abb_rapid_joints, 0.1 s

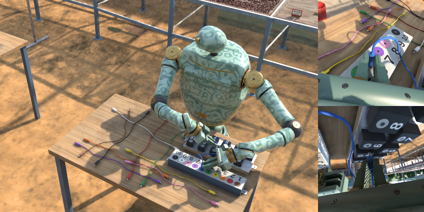R joints 69 -7 -54 73 -126 101 94, 438 184 98, -39 66 -65, -86 -51 0, 11. L joints 60 61 -57 102 116 -42 -32, 578 201 73, 45 -74 -49, -86 -51 -2, 12. Torso joints 239. Base. Camera 1757 579 1341, -70 -38 -61, -50 86 4
T_ROB_R: MoveAbsJ [69.4,-6.9,-53.8,73.4,-125.8,101.1,94.1], vmax, fine, tool0;
T_ROB_R: g_MoveTo 11.1;
T_ROB_L: MoveAbsJ [59.7,60.6,-56.8,102.3,115.6,-41.7,-31.7], vmax, fine, tool0;
T_ROB_L: g_MoveTo 11.5;
Set_torso [239.4];
Set_base [0.0,0.0,0.0];

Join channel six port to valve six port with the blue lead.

T_ROB_R: MoveAbsJ [69.6,-7.1,-53.8,72.9,-125.7,101.1,93.9], vmax, fine, tool0;
T_ROB_R: g_MoveTo 0.3;
T_ROB_L: MoveAbsJ [58.9,59.9,-57.0,101.3,115.6,-41.7,-32.8], vmax, fine, tool0;
T_ROB_L: g_MoveTo 0.2;
Set_base [0.0,-0.1,0.0];
